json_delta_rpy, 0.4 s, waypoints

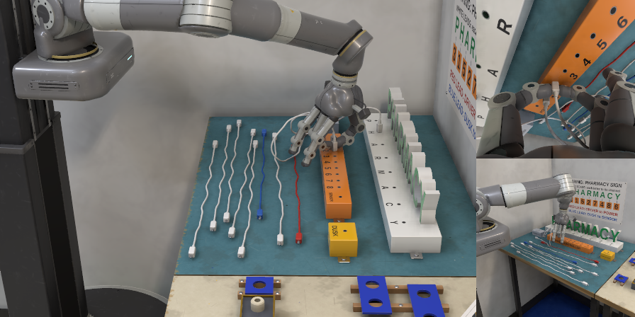R 657 134 849, -12 7 -99, -79 -61 6, 6, tips 0 -17 157, 30 95 176, 0 13 159, -30 95 176. Base. Camera 768 -1593 1660, -18 88 -44, 98 18 -3

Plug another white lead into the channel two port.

{"arm": {"position": {"x": 0.3, "y": 0.2, "z": 1.4}, "grip": 0.14, "thumb": {"thumb_x": 0.0, "thumb_y": -7.5, "thumb_z": 1.2}, "index": {"index_x": 0.0, "index_y": 25.7, "index_z": -15.6}, "middle": {"middle_x": 0.0, "middle_y": 8.5, "middle_z": 0.2}, "ring": {"ring_x": 0.0, "ring_y": 27.5, "ring_z": -16.4}}}
